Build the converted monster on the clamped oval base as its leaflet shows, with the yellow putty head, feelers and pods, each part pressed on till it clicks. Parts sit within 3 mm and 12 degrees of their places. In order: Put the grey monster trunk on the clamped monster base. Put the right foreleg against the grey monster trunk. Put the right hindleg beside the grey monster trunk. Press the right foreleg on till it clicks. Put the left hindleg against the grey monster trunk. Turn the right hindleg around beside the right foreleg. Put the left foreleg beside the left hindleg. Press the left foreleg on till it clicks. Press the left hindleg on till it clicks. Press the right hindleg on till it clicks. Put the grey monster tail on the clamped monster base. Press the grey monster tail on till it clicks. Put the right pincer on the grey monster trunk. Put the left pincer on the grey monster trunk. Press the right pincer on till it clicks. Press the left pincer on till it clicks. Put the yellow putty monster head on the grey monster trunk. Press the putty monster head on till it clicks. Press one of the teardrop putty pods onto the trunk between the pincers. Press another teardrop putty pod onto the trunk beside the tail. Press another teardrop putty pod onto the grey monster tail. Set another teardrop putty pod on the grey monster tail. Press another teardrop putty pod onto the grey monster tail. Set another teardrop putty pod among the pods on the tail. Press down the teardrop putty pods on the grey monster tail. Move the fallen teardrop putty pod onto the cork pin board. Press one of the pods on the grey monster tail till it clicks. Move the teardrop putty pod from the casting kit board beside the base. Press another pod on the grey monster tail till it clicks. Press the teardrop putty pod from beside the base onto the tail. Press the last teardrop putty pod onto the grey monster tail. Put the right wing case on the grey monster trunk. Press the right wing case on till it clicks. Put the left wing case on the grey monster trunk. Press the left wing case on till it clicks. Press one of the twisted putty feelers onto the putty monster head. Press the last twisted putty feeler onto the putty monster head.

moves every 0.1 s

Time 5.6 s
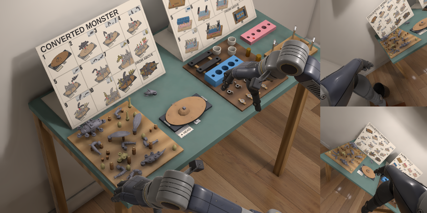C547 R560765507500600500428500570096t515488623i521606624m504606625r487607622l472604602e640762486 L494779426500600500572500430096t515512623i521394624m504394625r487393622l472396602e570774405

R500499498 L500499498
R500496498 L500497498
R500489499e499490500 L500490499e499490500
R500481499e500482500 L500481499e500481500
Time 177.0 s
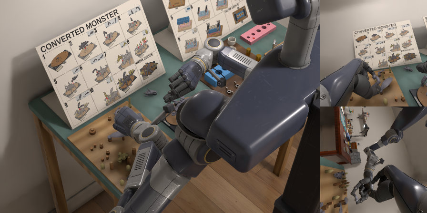C547 R510797536420546462509445417007t515531625i515563626m506543574r490540566l479539560e608795538 L482814528505582557579532448020t515478624i515430626m507456570r490460562l478461556e483777408

R500500500499500499500 L505495499498503496500e474478507
L504495499498503496500e457462516
L504494500498503496500e449448527
R501499500500501500500 L507497499497504495500e446429544
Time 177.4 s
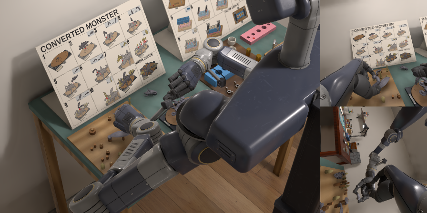C547 R510798536420546461508445417007t515531625i515563626m506543574r490540566l479539560e608795538 L484812528513583554578525443020t515478624i515430626m507456570r490460562l478461556e467762414

L505496499497504496500e452412562
R502499499499501499500 L502492502499504495500e469402577
L503492504498505492500e489410571
R501499500499500499500 L506495504496507489500e501444538
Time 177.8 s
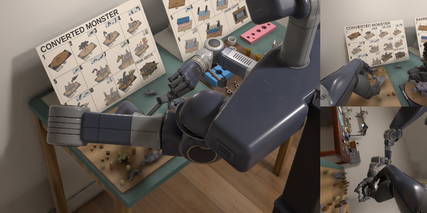C547 R510798536420547462506444418007t515531625i515563626m506543574r490540566l479539560e608795537 L486810529525583549575515436020t515478624i515430626m507456570r490460562l478461556e453724443

R501499499498501498500 L508498502495509487500e502474505
R501498498497502496500 L511500501496512483500e500487491
R500498498496502495500 L513500502496514479500e499497486
R500498499495503494500 L514501503495514478500e498514480
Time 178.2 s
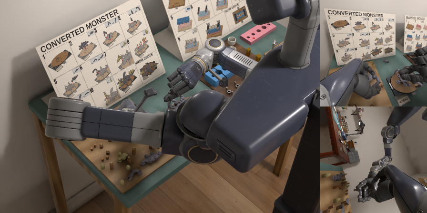C547 R510797536423550461500439421007t515531625i515563626m506543574r490540566l479539560e608795537 L493810529555575536563491423020t515478624i515430626m507456570r490460562l478461556e454717442

R501498500494504492500 L515501503496514478500e497534472
R501498499492505490500 L513501502498512480500e501548471
R500498498491506489500 L511502501499510483500e505552475
R500497498491507488500 L508503500499507487500e507544483
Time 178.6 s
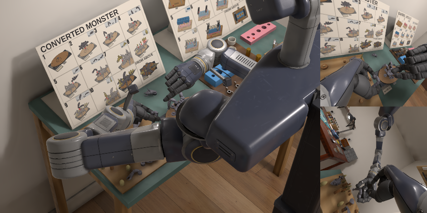C547 R510797536428557461484431429007t515531625i515563626m506543574r490540566l479539560e609796534 L499810530579557523544473414020t515478624i515430626m507456570r490460562l478461556e454734430

R501497499490508486500 L506503500500505492500e506530491
R501497499489509485500 L504503500500502496500e504517497
R500496499489510485500 L502501500
R500496499490511484500
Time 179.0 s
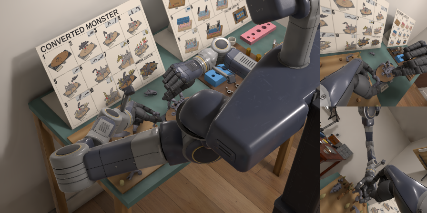C547 R510796536437567461459428445007t515531625i515563626m506543574r490540566l479539560e611797530 L500811530583552520540470413020t515478624i515430626m507456570r490460562l478461556e456743428

R500497498490511483500e504502494
R500496498489512482500
R500496499489514482500
R499497498490514482500
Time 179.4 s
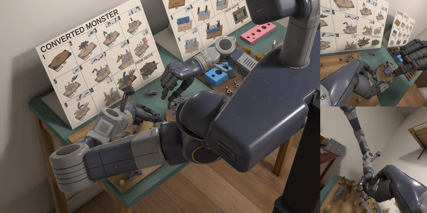C547 R510795535449576460431436466007t515531625i515563626m506543574r490540566l479539560e612798527 L500811530583553520540471413020t515478624i515430626m507456570r490460562l478461556e456743428

R499499497491514482500
R497504495492514483500
R494509493494513485500
R492516490496508490500
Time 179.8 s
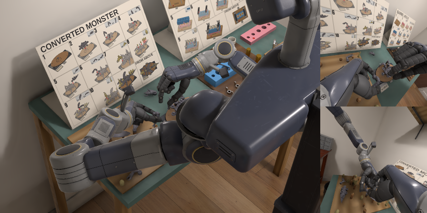C547 R508798533460583461413452488007t515531625i515563626m506543574r490540566l479539560e612799524 L500811530583553520540471413020t515478624i515430626m507456570r490460562l478461556e456743428

R491521489498504495500
R492519491
R495512493
R498506496
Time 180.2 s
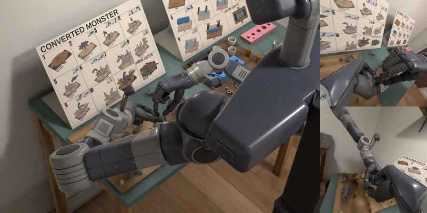C547 R505805529462584460411455490007t515531625i515563626m506543574r490540566l479539560e611799521 L499811530583553520540471413020t515478624i515430626m507456570r490460562l478461556e456743428

Lt499496499i501505499l501500499
hold
hold
hold
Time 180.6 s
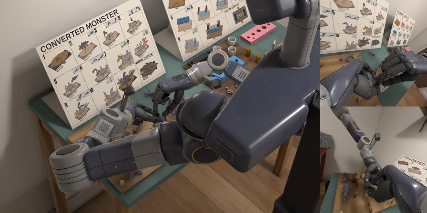C547 R504805529462584460411455490007t515531625i515563626m506543574r490540566l479539560e611799520 L500811530583553520540471413020t514478624i515431625m507456570r490460562l479461556e456743428

hold
R502499501
hold
hold
Lt501496500r500499500
